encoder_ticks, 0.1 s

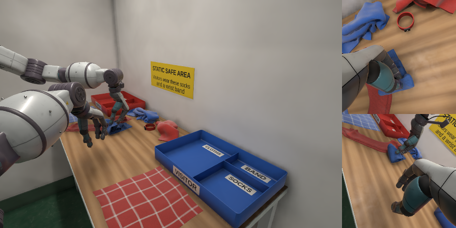R joints 26 48 -42 122 43 -62 11, 515 -135 96, 1 0 -100, 75 66 1, 44, tips 21 26 153, 30 90 155, 6 90 154. L joints 58 26 -62 78 56 -91 58, 665 74 60, -59 -16 -79, -77 -20 61, 2, tips 17 -47 154, 25 -68 155, 6 -70 153. Torso joints 570. Base. Camera 382 -884 477, 54 76 -36, 82 -57 1
2349,2599,1574,3433,2534,1347,2170,44,21,26,153,30,90,155,6,90,154,2713,2342,1339,2941,2684,1013,2713,2,17,-47,154,25,-68,155,6,-70,153,570,0,0,2048

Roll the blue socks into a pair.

2349,2599,1575,3433,2534,1348,2170,44,22,25,153,30,90,154,6,90,154,2715,2333,1345,2913,2698,1003,2714,0,25,-84,138,29,-46,146,7,-65,150,570,0,0,2048
